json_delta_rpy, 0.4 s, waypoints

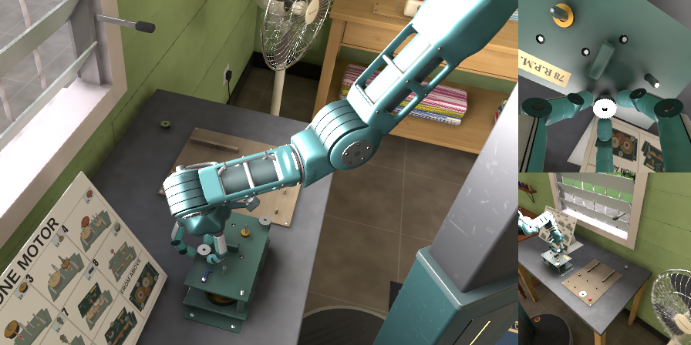R 173 418 95, 0 0 -100, -76 65 0, 31, tips 0 -24 152, 21 12 153, -20 12 152. Base. Camera -383 618 892, 63 -34 -70, -40 -91 9

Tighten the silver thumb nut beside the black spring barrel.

{"arm": {"position": {"x": -0.2, "y": -1.0, "z": -0.3}, "rotation": {"roll": 0.1, "pitch": 0.0, "yaw": 48.2}, "thumb": {"thumb_x": 0.0, "thumb_y": 1.7, "thumb_z": 0.5}, "index": {"index_x": -1.7, "index_y": -1.4, "index_z": 0.1}, "middle": {"middle_x": 0.1, "middle_y": 0.1, "middle_z": 0.1}}}
